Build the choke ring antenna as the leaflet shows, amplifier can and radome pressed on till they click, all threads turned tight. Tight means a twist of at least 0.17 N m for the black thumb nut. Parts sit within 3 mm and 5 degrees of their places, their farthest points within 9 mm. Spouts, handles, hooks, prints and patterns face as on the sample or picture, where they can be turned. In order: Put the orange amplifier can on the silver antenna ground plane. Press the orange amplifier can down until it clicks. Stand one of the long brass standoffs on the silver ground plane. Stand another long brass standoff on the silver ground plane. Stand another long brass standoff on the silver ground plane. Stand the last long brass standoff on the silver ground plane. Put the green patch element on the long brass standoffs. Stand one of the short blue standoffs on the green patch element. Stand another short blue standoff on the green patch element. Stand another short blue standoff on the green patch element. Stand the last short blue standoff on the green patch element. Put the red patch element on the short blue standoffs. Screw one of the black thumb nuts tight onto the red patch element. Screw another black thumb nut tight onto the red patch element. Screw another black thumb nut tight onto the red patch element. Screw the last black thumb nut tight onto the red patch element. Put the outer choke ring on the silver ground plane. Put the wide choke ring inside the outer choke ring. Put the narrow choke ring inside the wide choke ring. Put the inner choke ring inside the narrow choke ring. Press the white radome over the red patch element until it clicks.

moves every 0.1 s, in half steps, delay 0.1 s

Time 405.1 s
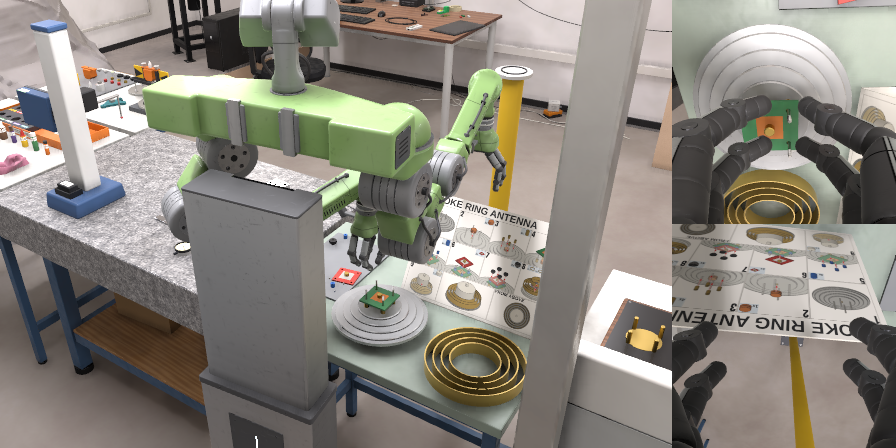C530 R586697646500600500412500547100t518442646i518558647m482558647r482442647e549661583 L511740618500600499562500578019t518518646i518483646m482483646r482518646e444699587

L438544572502508500500
L443556567502510500500
L449566562502510500500
L460574550502510500500
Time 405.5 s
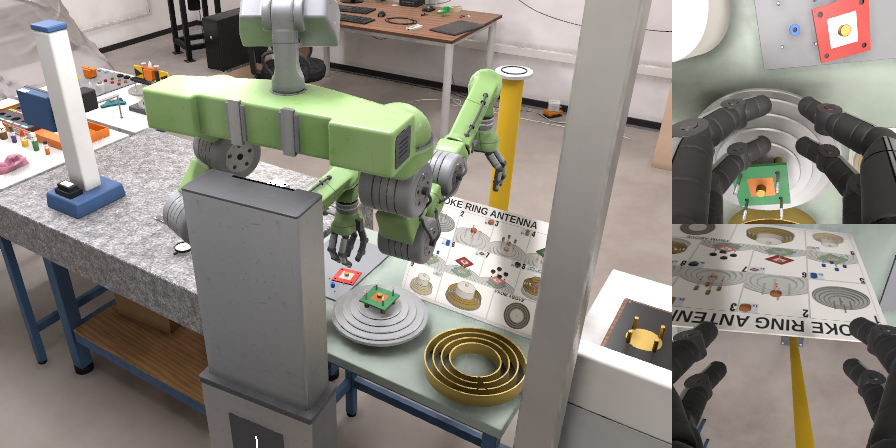C530 R586697646500600500412500547100t518442646i518558647m482558647r482442647e549661583 L499749634501600499567500574019t518518646i518483646m482482646r482518646e441706587

L471576536502508500500
L481568520502506500500
L490550508502504500500
L498528501
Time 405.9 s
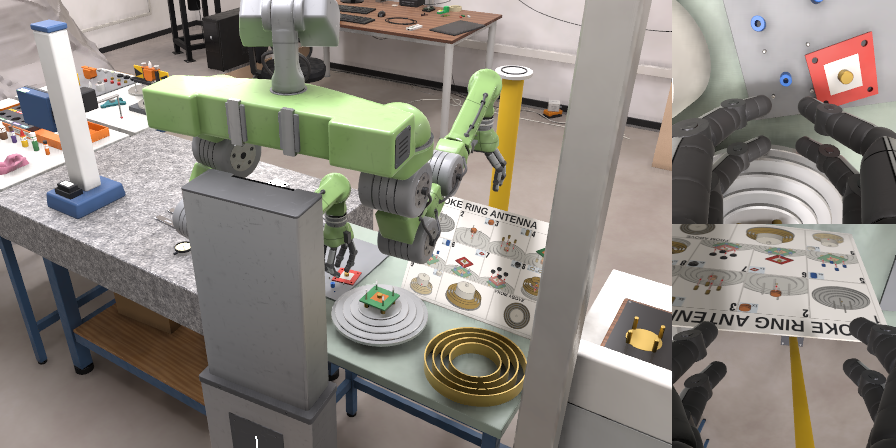C530 R586697646500600500412500547100t518442646i518558647m482558647r482442647e549661583 L492764642500600499571501570019t518518646i518483646m482482646r482518646e440713587

L498512500
hold
hold
hold
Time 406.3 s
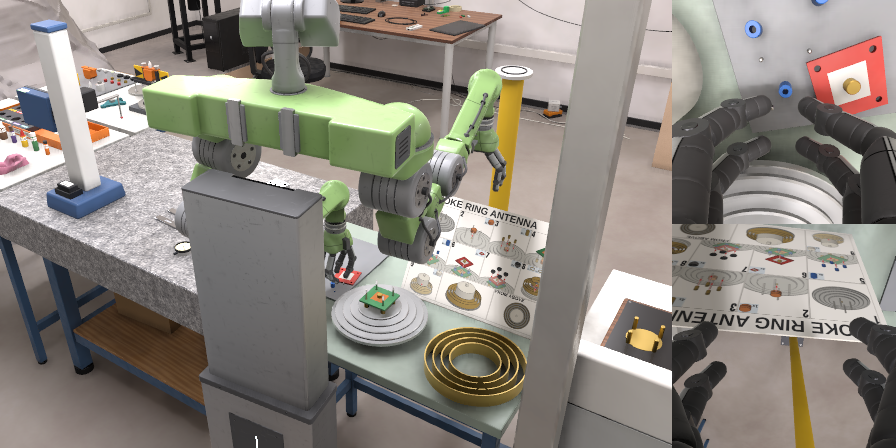C530 R586697646500600500412500547100t518442646i518558647m482558647r482442647e549661583 L492768642500600500572500570019t518518646i518483646m482482646r482518646e439715587

L500510498
L500522498
L500532500
L500536500
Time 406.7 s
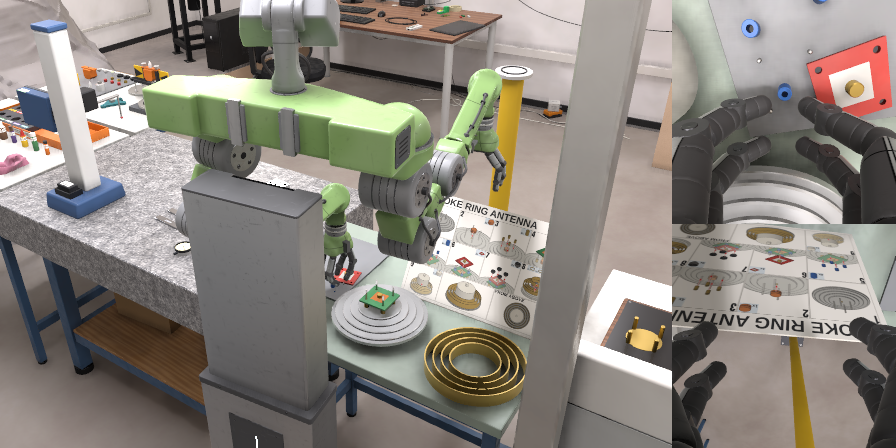C530 R586697646500600500412500547100t518442646i518558647m482558647r482442647e549661583 L492771642500600500572500570019t518518646i518483646m482482646r482518646e439715587

L499532498
L499524498
L499514498
hold
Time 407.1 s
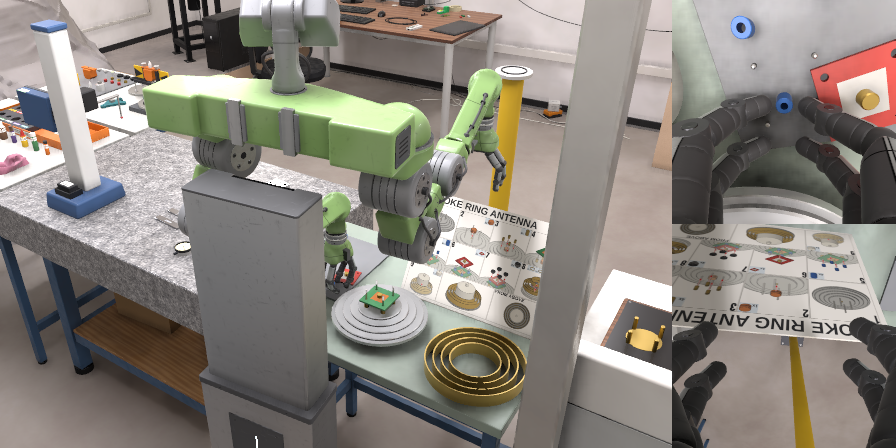C530 R586697646500600500412500547100t518442646i518558647m482558647r482442647e549661583 L492777643500600500572500570019t518518646i518483646m482482646r482518646e439717587

hold
hold
Lt500496500i500504500m500504500r500496500
hold
Lt500496500i500504500
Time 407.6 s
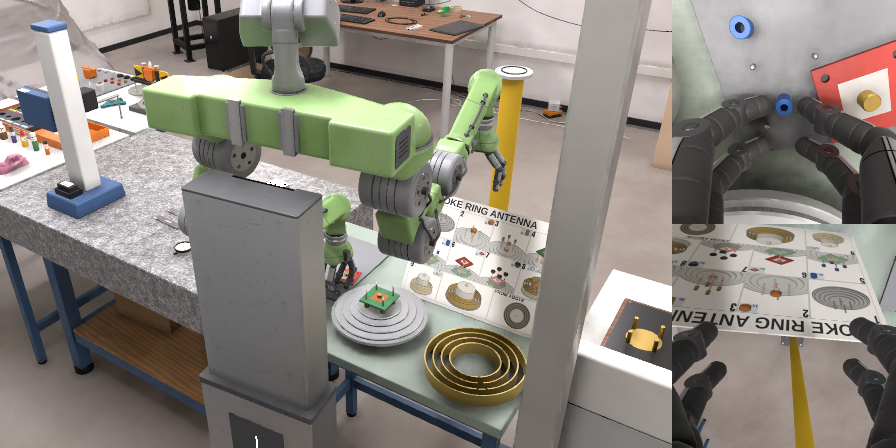C530 R586697646500600500412500547100t518442646i518558647m482558647r482442647e549661583 L492777643500600500572500570016t518516646i518484646m482483646r482517646e439717587

Lt500496500i500504500m500504500r500496500
Lt500496500i500504500m500504500r500496500
Lt501500500i500500501m500504500
Lt500501500m500504501r500496501
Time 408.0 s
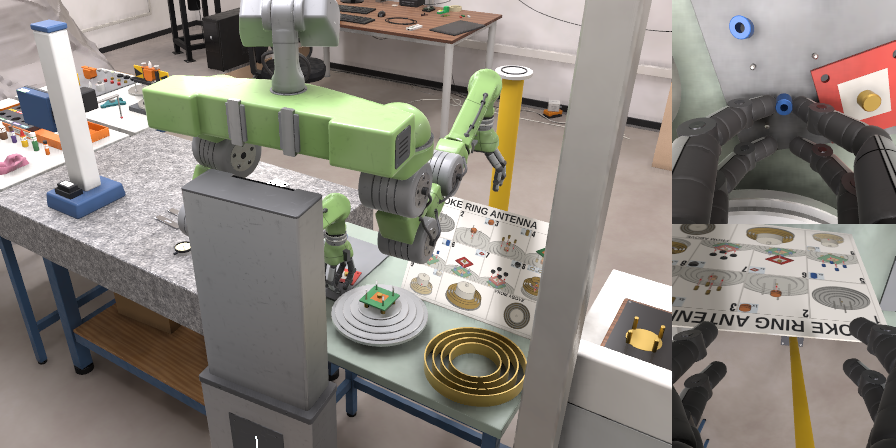C530 R586697646500600500412500547100t518442646i518558647m482558647r482442647e549661583 L492777643500600500572500570010t518512647i518487647m482488646r482512646e439717587

Li500500499m500504500r500496500
Li500500499m500505500r500496500
Lm500506500r500495500
Lt500496498i500506498m500504498r500496498
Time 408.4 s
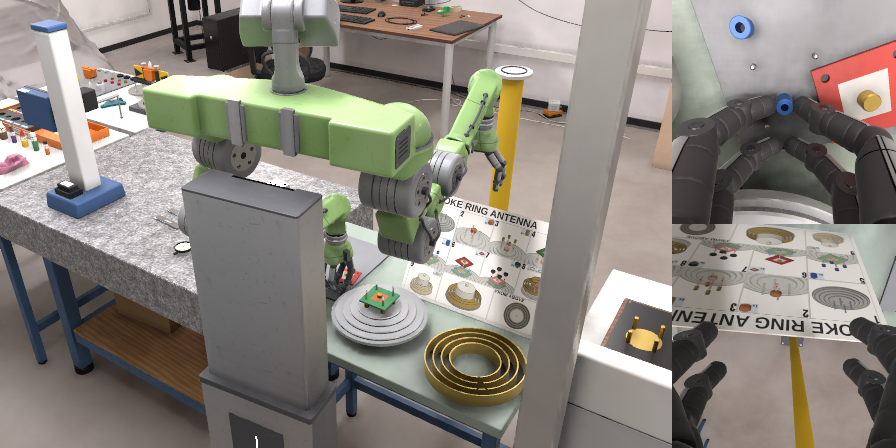C530 R586697646500600500412500547100t518442646i518558647m482558647r482442647e549661583 L492777643500600500572500570011t518514647i518486647m482493647r482508647e439717587

Lt500494498i500509497m500506497r500494497
L500488498
L500472498
L506448493500506500500
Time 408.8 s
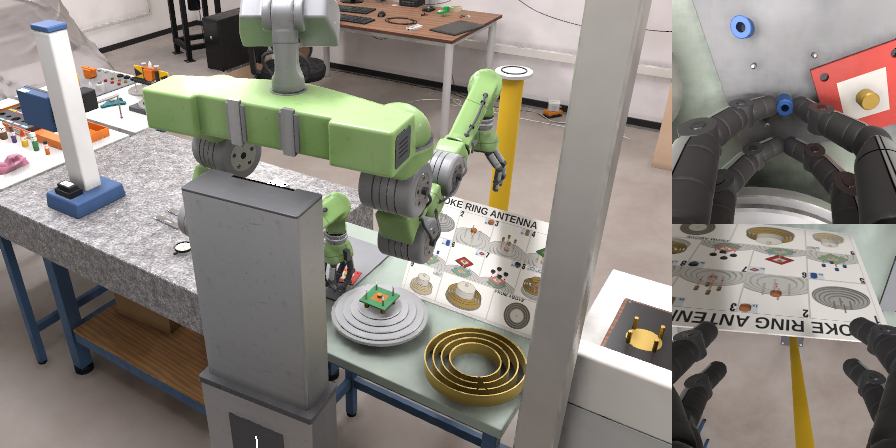C530 R586697646500600500412500547100t518442646i518558647m482558647r482442647e549661583 L492776642500600500572500570008t518512646i518488646m482494646r482506646e439717587

L514424483500514500500
L530410468500522500500
L544412453500526500500
L555424439500528500500
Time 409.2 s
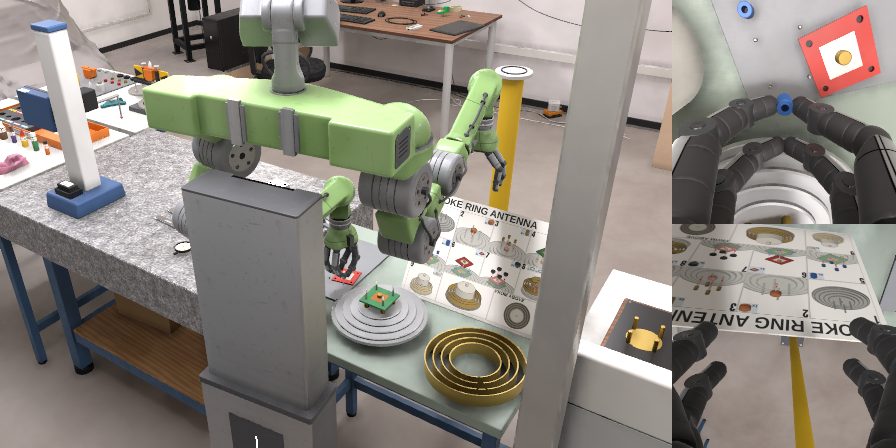C530 R586697646500600500412500547100t518442646i518558647m482558647r482442647e549661583 L497761638500600500579500561008t518512646i518488646m482494646r482506646e440713587

L562436428498528501500
L565448417498528501500
L562458410498526500500
L558470403498526500500
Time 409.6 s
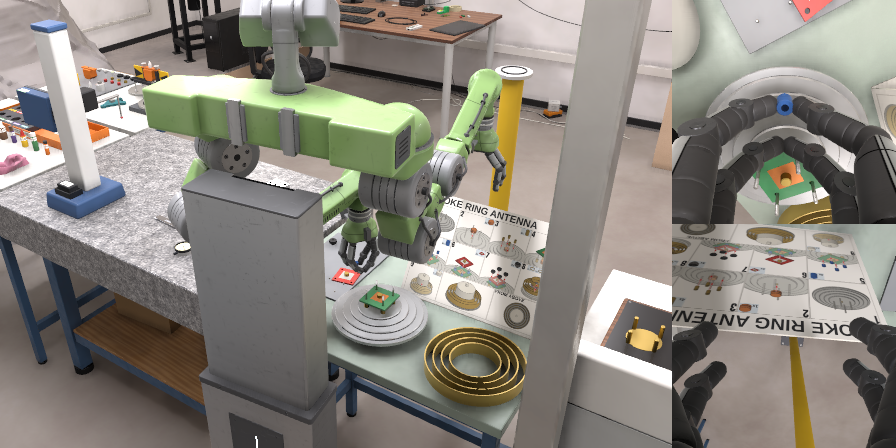C530 R586697646500600500412500547100t518442646i518558647m482558647r482442647e549661583 L508749626500600500588500547008t518512646i518488646m482494646r482506646e444707587

L551478397498528500500
L543486397498526500500
L534492399498524500500
L526498414498520500500
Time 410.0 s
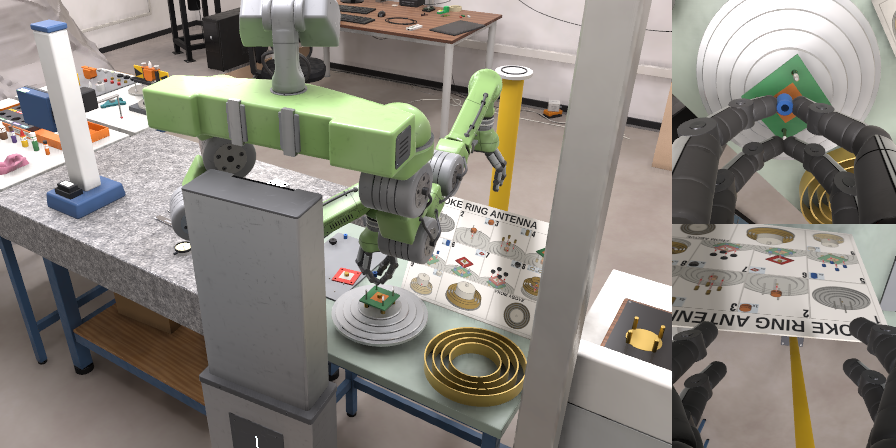C530 R586697646500600500412500547100t518442646i518558647m482558647r482442647e549661583 L519744603500600500596500528008t518512646i518488646m482494646r482506646e447703586

L517500438498516500500
L508500465
L503498486
L499498496
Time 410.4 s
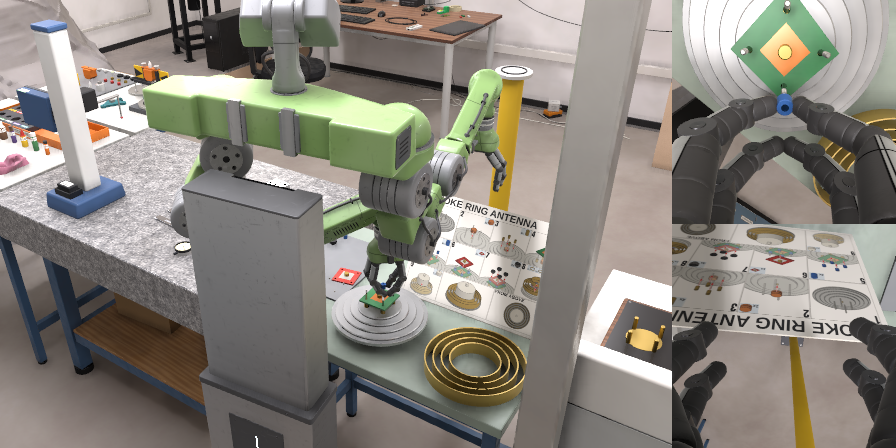C530 R586697646500600500412500547100t518442646i518558647m482558647r482442647e549661583 L523744592499600500598501519008t518512646i518488646m482494646r482506646e449703584

hold
hold
hold
L498514500
L498528500
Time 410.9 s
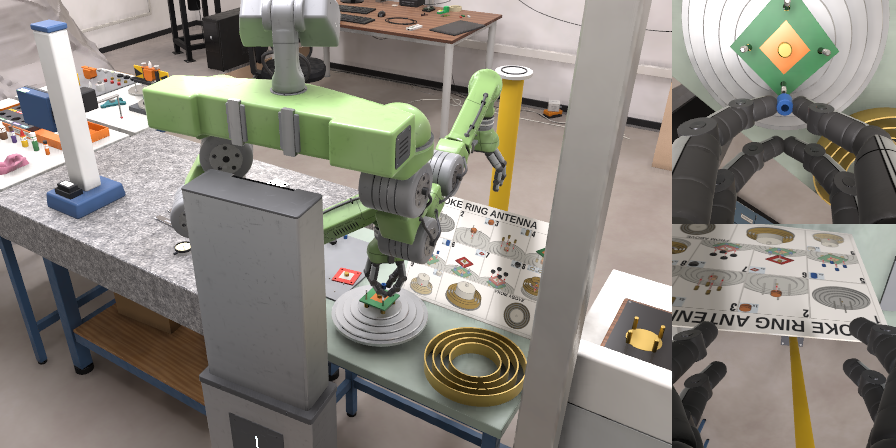C530 R586697646500600500412500547100t518442646i518558647m482558647r482442647e549661583 L523744592500600500598500519008t518512646i518488646m482494646r482506646e449702584

L496532499
L496526499500502498500
L499524498
L499528498
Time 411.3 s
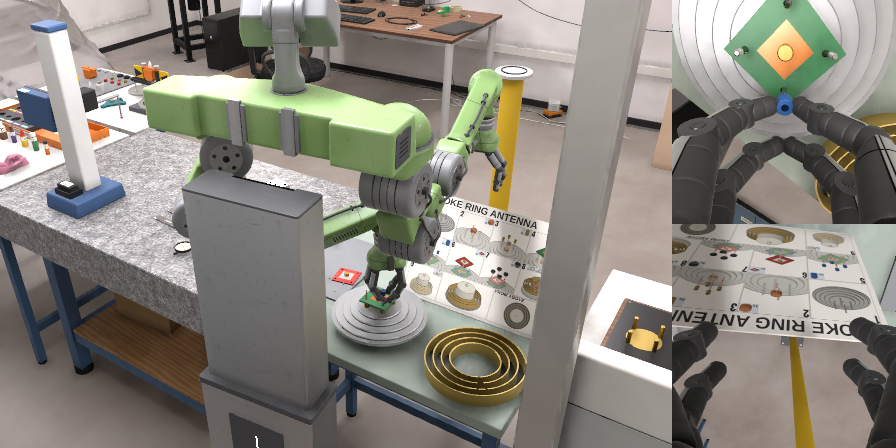C530 R586697646500600500412500547100t518442646i518558647m482558647r482442647e549661583 L523750592500600500598500518008t518512646i518488646m482494646r482506646e448706584

L498532500
L498532500
L498520500
hold
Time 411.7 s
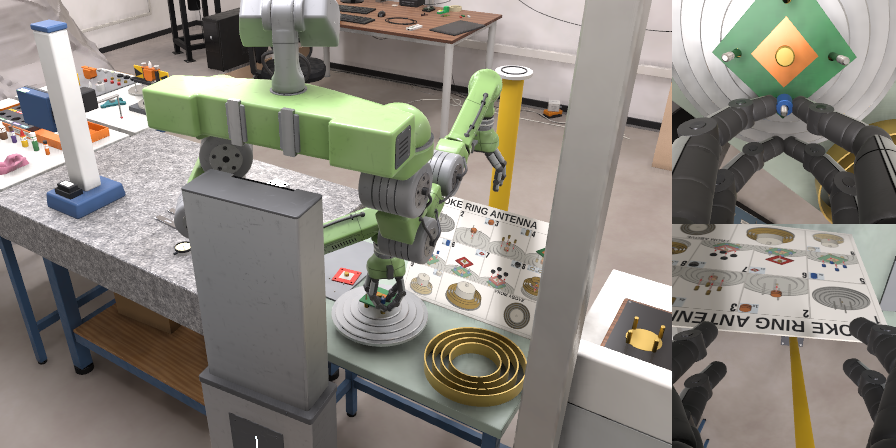C530 R586697646500600500412500547100t518442646i518558647m482558647r482442647e549661583 L523756592500600500598500518008t518512646i518488646m482494646r482506646e448709584

hold
hold
Lt500498499i500504499m500503499r500497499
Lt500499500i500500501m500501500r500499500
Lt500501500i500499500m500499500r500501500
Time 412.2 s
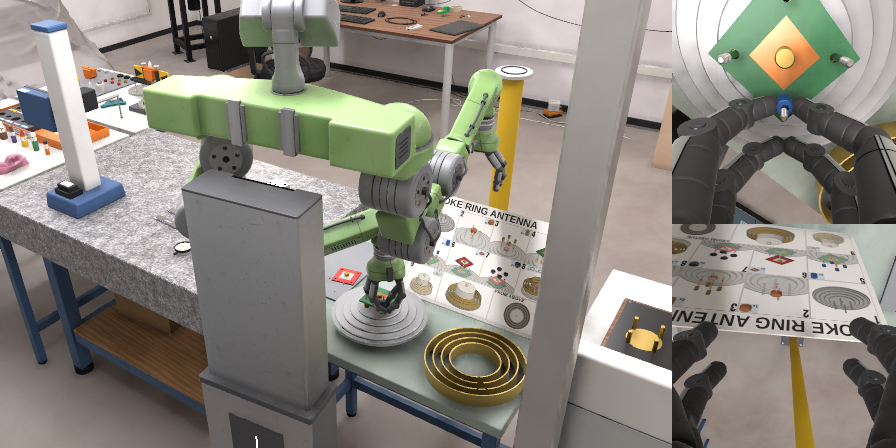C530 R586697646500600500412500547100t518442646i518558647m482558647r482442647e549661583 L523757592500600500598500518008t518512646i518488646m482494646r482507646e447709584

Lt500502500i500499500m500498500r500502500
Lt500503500i500498499m500497500r500503500
Lt500503500i500497500m500497500r500503500
Lt500504500i500495500m500491500r500509500
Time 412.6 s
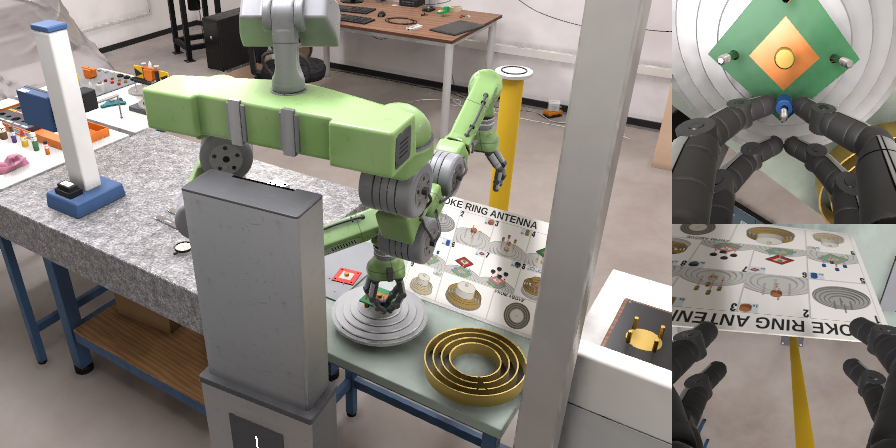C530 R586697646500600500412500547100t518442646i518558647m482558647r482442647e549661583 L523757592500600500598500518012t518514647i518486647m482492646r482509646e447709584

Li500497500m500491500
hold
hold
L499490498
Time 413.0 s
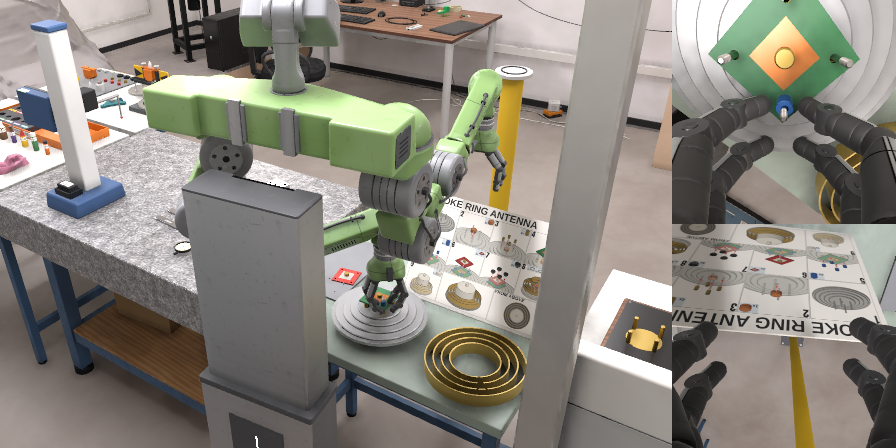C530 R586697646500600500412500547100t518442646i518558647m482558647r482442647e549661583 L523757592500600500598500518020t518518647i518482647m482483646r482516646e447709584

L499476498
L498452501500494500500
L495428505500488500500r500501500
L485416521500474500500
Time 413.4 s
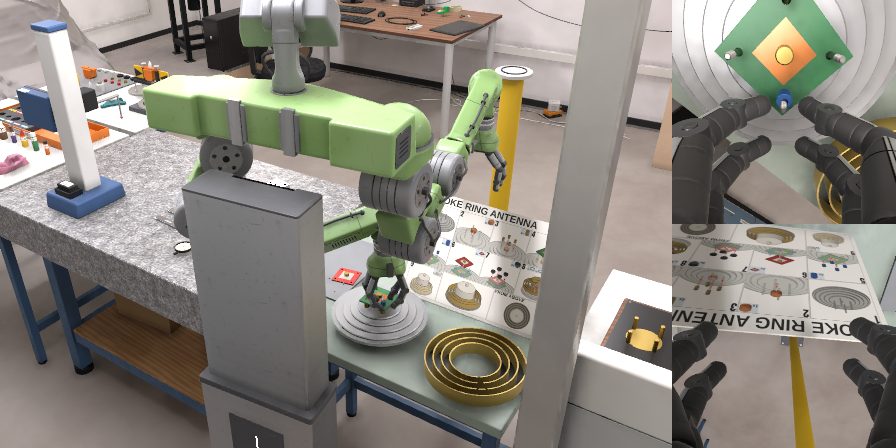C530 R586697646500600500412500547100t518442646i518558647m482558647r482442647e549661583 L523752592500600500598500519020t518518647i518482646m482482646r482517646e448707584

L473416543500458502500
L462432565500446502500
L455452580500442502500e488474509
Re501502502 L450476589502442500500e486490509
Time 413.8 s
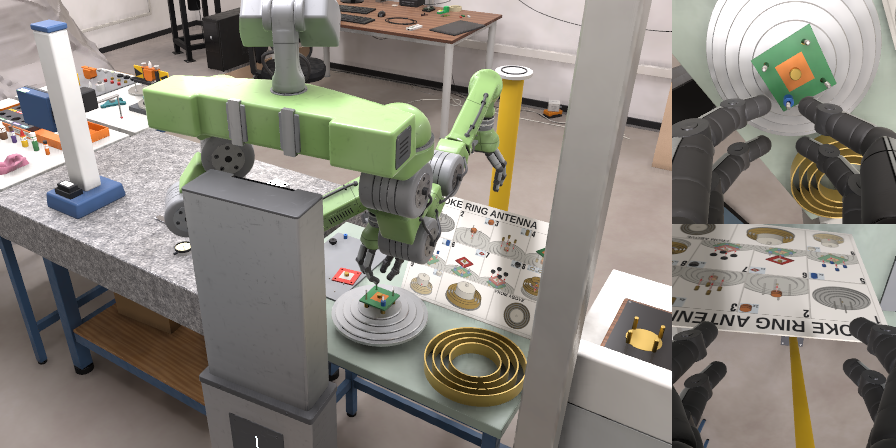C530 R586697646500600500412500547100t518442646i518558647m482558647r482442647e549661583 L519736600500600499590500544020t518518647i518482646m482482646r482518646e446697585

L449494595502442500500e488498509
L449506597501442502500
L447514594501442502500
L448520592502442500500
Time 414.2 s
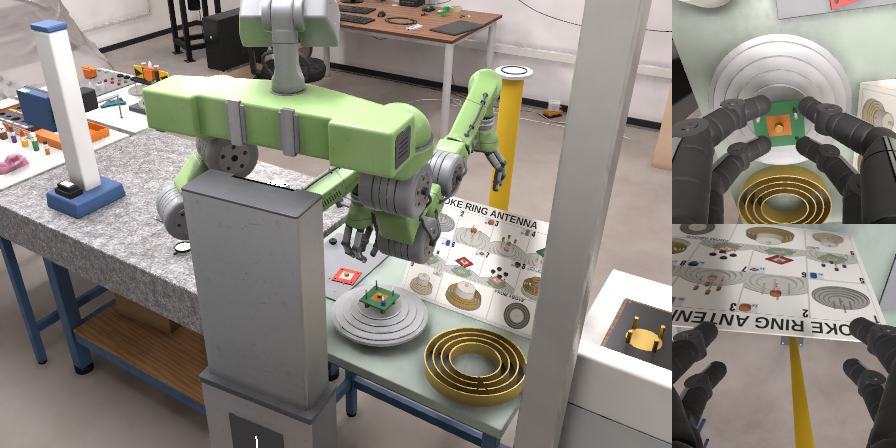C530 R586697646500600500412500547100t518442646i518558647m482558647r482442647e549661583 L510733617501600499568500573020t518518647i518482646m482482646r482518646e443696586

L450526591502442500500
L450530591502442500500
L450534591502442500500
L451542587502442500500
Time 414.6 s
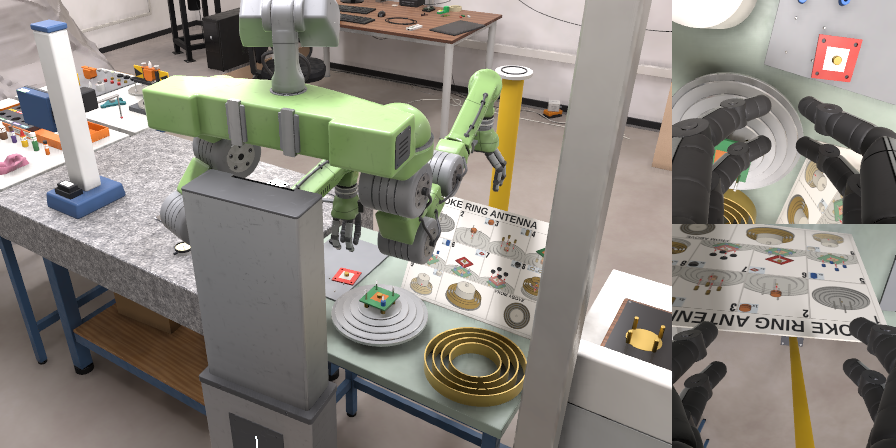C530 R586697646500600500412500547100t518442646i518558647m482558647r482442647e549661583 L500738636500600499533501594020t518518647i518482646m482482646r482518646e443698589

L454550584502442500500
L457560578502442500500
L460568573502442500500
L467574562504446501500
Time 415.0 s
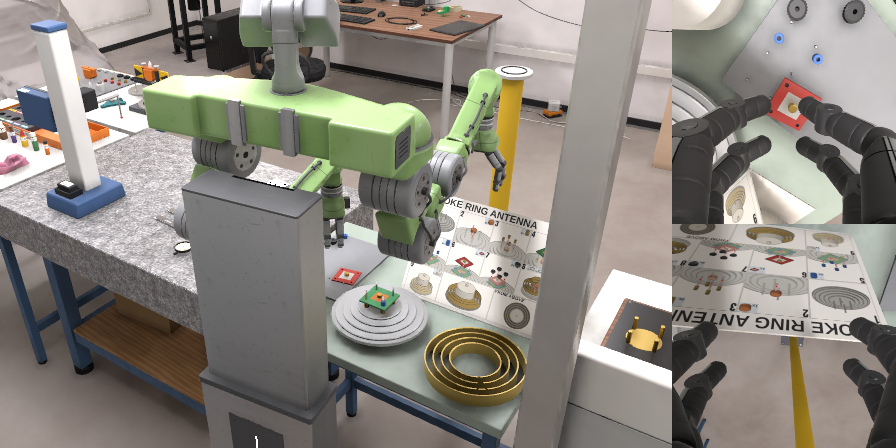C530 R586697646500600500412500547100t518442646i518558647m482558647r482442647e549661583 L489749656500600499487501599020t518518647i518482646m482482646r482518646e444702595

L475578547504450501500
L483570529502458500500
L493552513502470500500
L497532503502482499500
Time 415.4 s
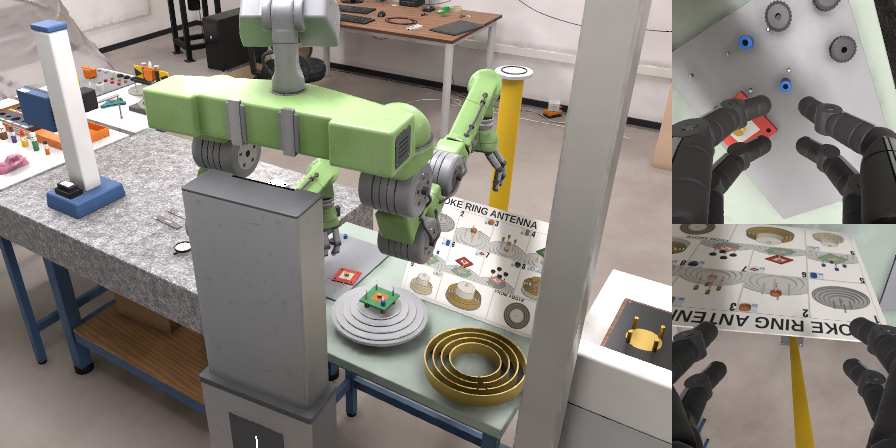C530 R586697646500600500412500547100t518442646i518558647m482558647r482442647e549661583 L484762666500600499456501590020t518518647i518482646m482482646r482518646e445706600

hold
hold
hold
hold
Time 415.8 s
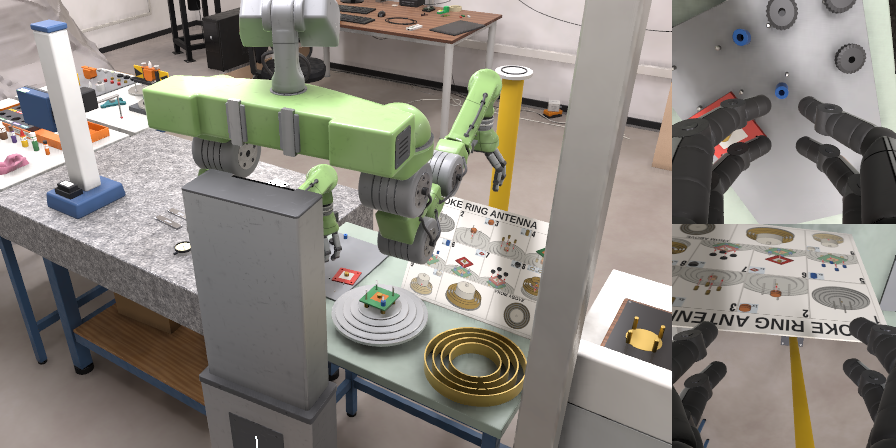C530 R586697646500600500412500547100t518442646i518558647m482558647r482442647e549661583 L483768667500600500446501584020t518518647i518482646m482482646r482518646e445708600

L502510499
L503522497
L503534497
L501538496
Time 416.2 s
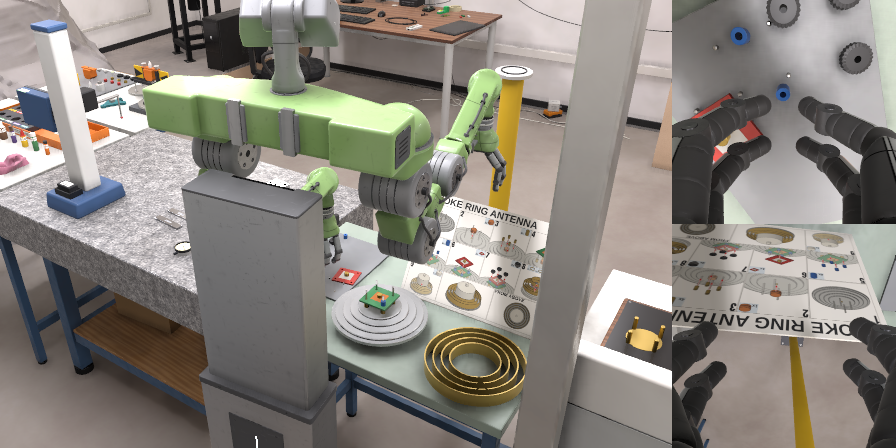C530 R586697646500600500412500547100t518442646i518558647m482558647r482442647e549661583 L484770667500600500446500584020t518518647i518482646m482482646r482518646e445708600

L499534496
L499524498
L498512500
L499504498
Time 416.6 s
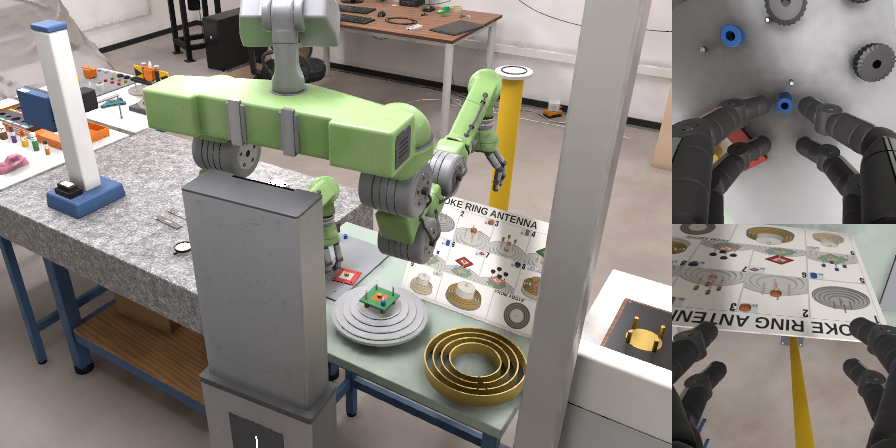C530 R586697646500600500412500547100t518442646i518558647m482558647r482442647e549661583 L484777666500600500446501584020t518518647i518482646m482482646r482518646e445710600

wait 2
Lt500497500i500503500m500503500r500498500
Lt500495500i500505500m500505500r500496500
hold
Lt500495500i500505500m500505500r500496500
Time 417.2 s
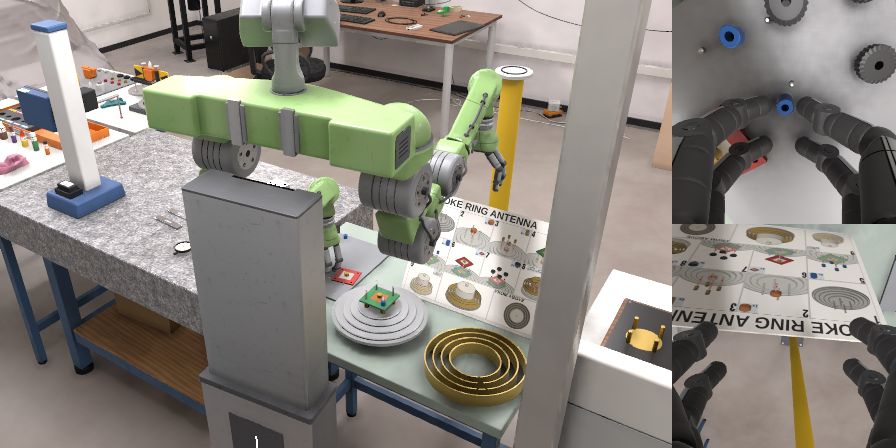C530 R586697646500600500412500547100t518442646i518558647m482558647r482442647e549661583 L484777666500600500446500584015t518516647i518484647m482484647r482517646e445710600

Lt500495500i500505500m500505500r500496500
Lt501500500i500501500m500505500r500496500
Lm500505500r500496500
Lt500501499i500500499m500505500r500496500
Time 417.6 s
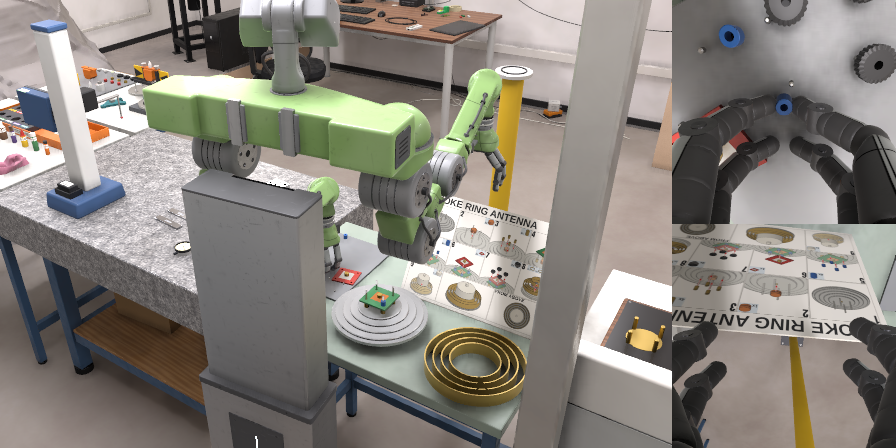C530 R586697646500600500412500547100t518442646i518558647m482558647r482442647e549661583 L484777666500600500446500584009t518512647i518487647m482489647r482513646e445710600

Lm500505500r500496500
Lr500495500
Lr500495500
Lt500498499i500504499m500504498r500497498
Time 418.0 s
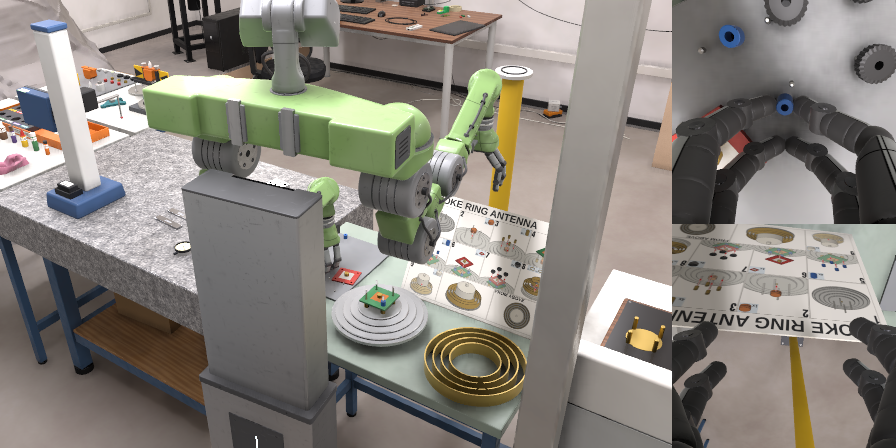C530 R586697646500600500412500547100t518442646i518558647m482558647r482442647e549661583 L484777666500600500446500584011t518514646i518486647m482494647r482508647e445710600

L498496500t500495498i500508497m500508496r500494496
L499482498
L501464496i500506498
L509442488500504500500r500494498
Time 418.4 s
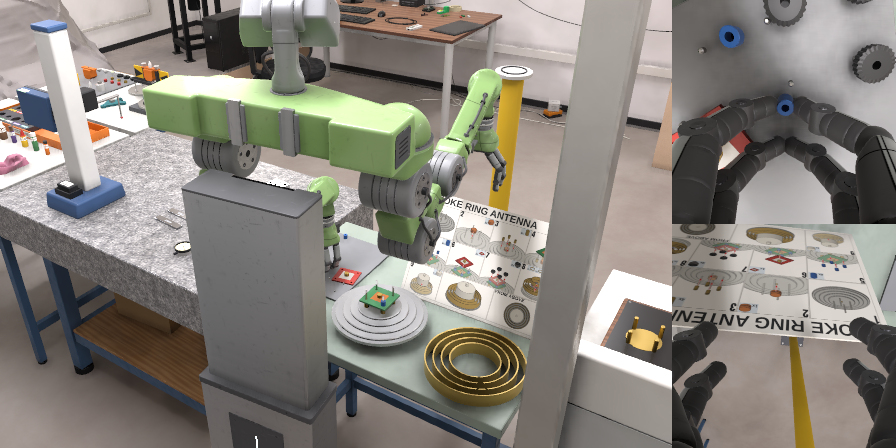C530 R586697646500600500412500547100t518442646i518558647m482558647r482442647e549661583 L484776666501600500446500584008t518513646i518488646m482495646r482508646e445710600

L518426477500508500500
L532420460500512502500
L544426445500514502500
L555434433500514500500
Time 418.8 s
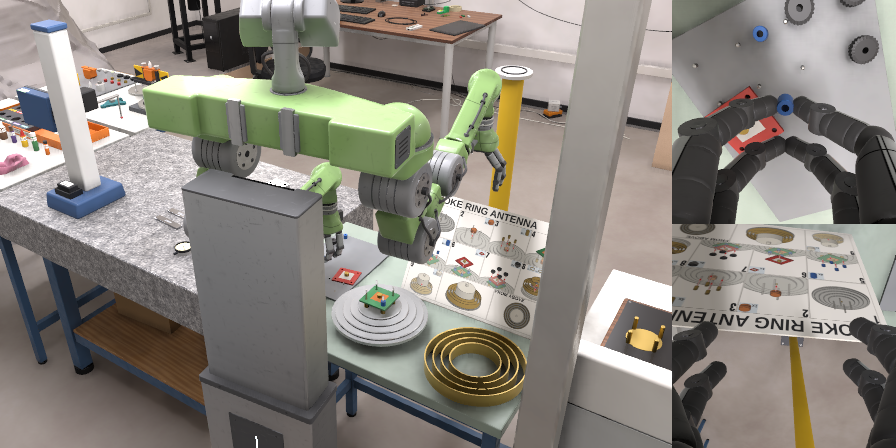C530 R585697646500600500412500547100t518442646i518558647m482558647r482442647e549661583 L488763662500600500450500587008t518513646i518488646m482495646r482508646e445706598

L560446428498514500500
L563456422498514500500
L564462420498514500500
L566468419498514500500
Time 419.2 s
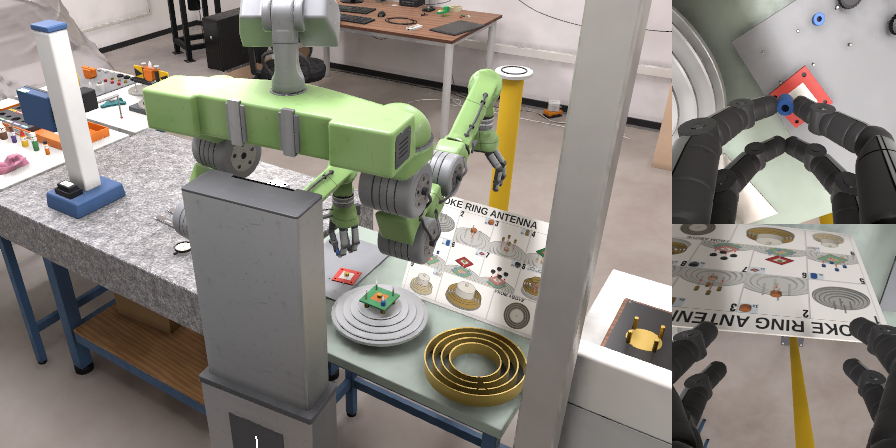C530 R586697646500600500412500547100t518442646i518558647m482558647r482442647e549661583 L498752650500600501458499591008t518513646i518488646m482495646r482508646e446701593

L569474417498514500500
L569480415498514500500
L567484415498514500500
L567490417498514500500
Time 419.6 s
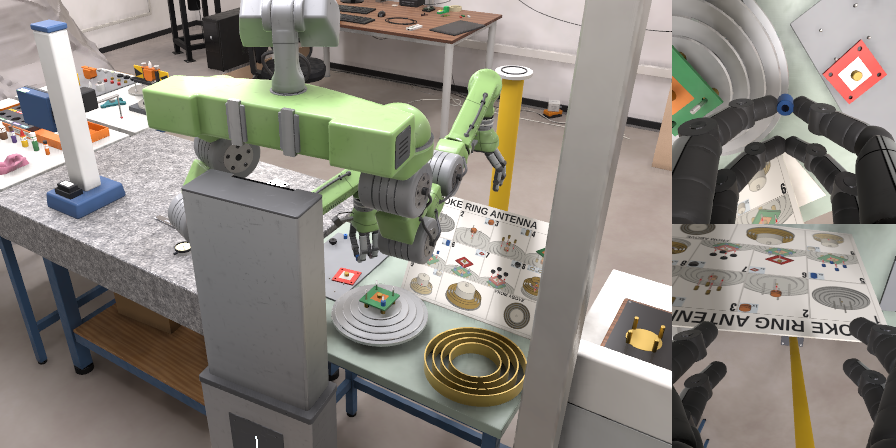C530 R586697646500600500412500547100t518442646i518558647m482558647r482442647e549661583 L513746632500600501468499595008t518513646i518488646m482495646r482508646e449697591

L567494417498514500500
L563496422500512500500
L555496431500512498500
L541498448499508498500
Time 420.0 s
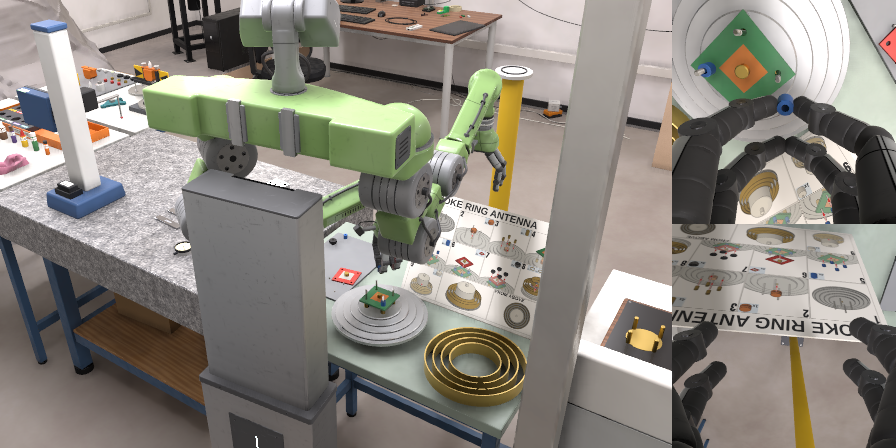C530 R586697646500600500412500547100t518442646i518558647m482558647r482442647e549661583 L527744615499600501477499597008t518513646i518488646m482495646r482508646e456695590

L527500465499506498500
L512500484
L501498494
hold
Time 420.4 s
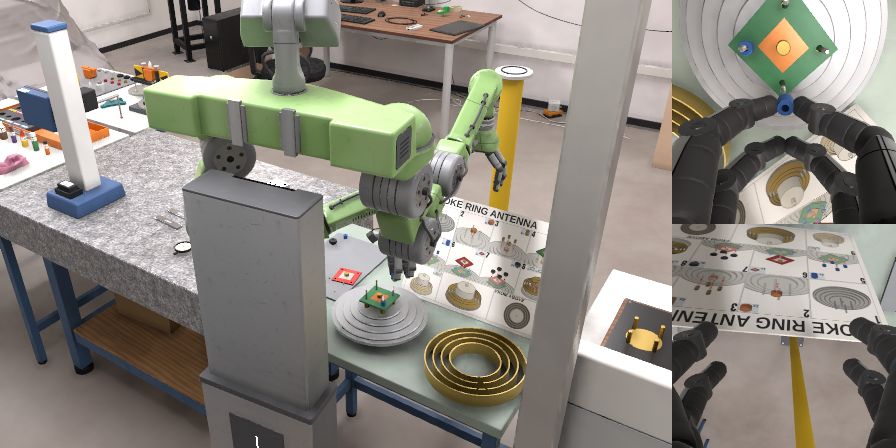C530 R586697646500600500412500547100t518442646i518558647m482558647r482442647e549661583 L534744608500600501482499598008t518513646i518488646m482495646r482508646e460694588

hold
hold
hold
L498514500
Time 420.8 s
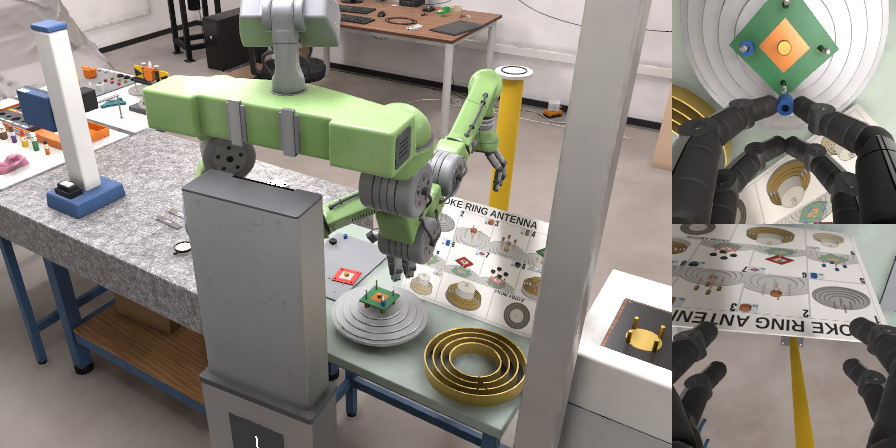C530 R586697646500600500412500547100t518442646i518558647m482558647r482442647e549661583 L534744608500600500482500598008t518513646i518488646m482495646r482508646e460695588

L497528497
L497530497
L499522498500500500500
L498524500
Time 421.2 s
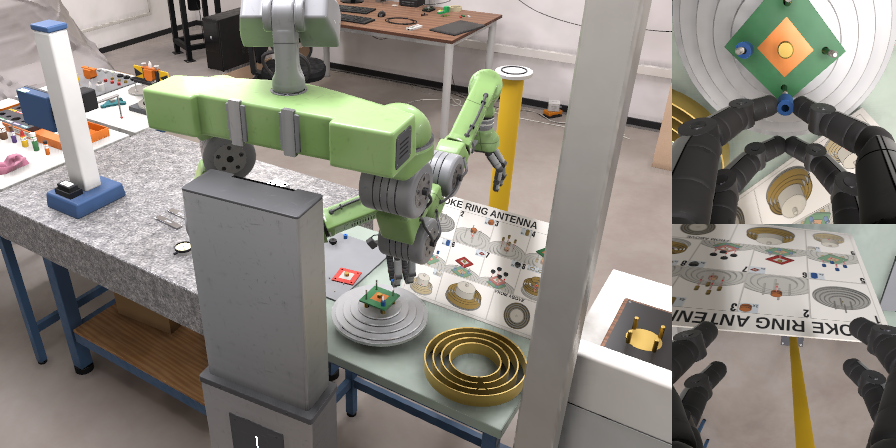C530 R586697646500600500412500547100t518442646i518558647m482558647r482442647e549661583 L534749607500600500482500598008t518513646i518488646m482495646r482508646e459697588

L496528499e500518500
L496532499e498520500
Re501498502 L498530500e500520500
L498520500
